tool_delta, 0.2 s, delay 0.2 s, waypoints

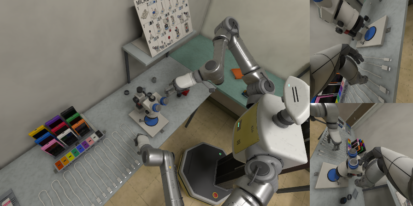R 147 667 513, -29 93 20, -91 -21 -34, 52, tips 13 17 134, 26 85 136, 6 84 135, -11 44 71. L -30 898 288, -34 94 -1, 10 3 -99, 51, tips 13 -17 134, 25 -85 136, 7 -85 135, -11 -43 72. Base. Camera 995, 6 83 55, 100 -7 0

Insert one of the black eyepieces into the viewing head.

R438464553509521474500t500500500i500499500m500499500r500500500 L500500500500500500499t500500500i500500500m500500500r500500500 B500500500
